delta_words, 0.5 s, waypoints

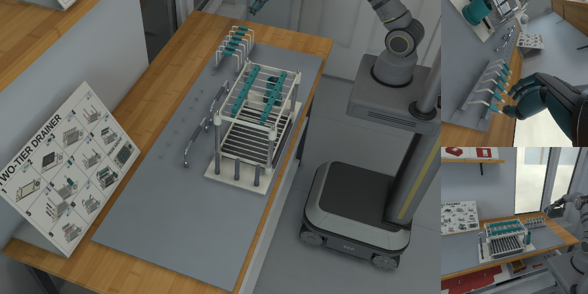R 137 957 1589, -32 93 17, -63 -7 -77, 20, tips 13 23 104, 20 56 105, 5 56 105. Base. Camera 1141, 0 74 67, 100 0 0

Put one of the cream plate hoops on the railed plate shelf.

R left 42 down 38 away 12 tipaway 6 ccw 17 tipleft 2 open 1t500499500i500500500m500500500 B500500500
